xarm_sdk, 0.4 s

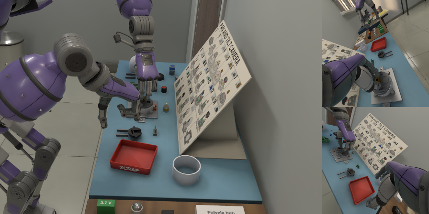R 536 -246 153, 0 0 -100, 82 57 -1, 46, tips 15 5 124, 15 88 125, 7 44 74, -10 40 66. L 531 33 60, -2 2 -100, -45 89 2, 14, tips 15 -33 124, 24 -62 126, 6 -61 125, -10 -42 58. Base. Camera 721 -887 633, -11 83 -55, 98 17 6
right.set_servo_cartesian([536.2, -245.9, 152.5, -179.6, 0.1, 124.7])
right.set_gripper_position(408)
right.move_thumb(14.6, 4.9, 124.3)
right.move_index(15.1, 88.4, 125.4)
right.move_middle(6.5, 43.6, 74.1)
right.move_ring(-9.9, 40.4, 65.7)
left.set_servo_cartesian([530.9, 32.7, 60.1, 178.8, -0.4, -153.4])
left.set_gripper_position(120)
left.move_thumb(14.9, -32.9, 124.5)
left.move_index(24.4, -61.7, 125.5)
left.move_middle(6.1, -61.3, 125.3)
left.move_ring(-9.9, -42.2, 57.6)
base.move(0.0, 0.0, 0.0)

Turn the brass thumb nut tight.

right.set_servo_cartesian([536.2, -246.0, 152.8, -179.7, 0.1, 124.7])
right.move_thumb(14.5, 5.0, 124.3)
right.move_index(15.1, 88.8, 125.4)
right.move_middle(6.5, 43.6, 73.6)
right.move_ring(-9.9, 40.4, 65.8)
left.set_servo_cartesian([529.6, 33.7, 60.5, 178.8, -0.5, -139.4])
left.set_gripper_position(129)
left.move_thumb(14.9, -32.3, 124.5)
left.move_index(23.6, -61.6, 125.5)
left.move_middle(6.1, -60.5, 125.3)
left.move_ring(-9.9, -40.9, 64.9)
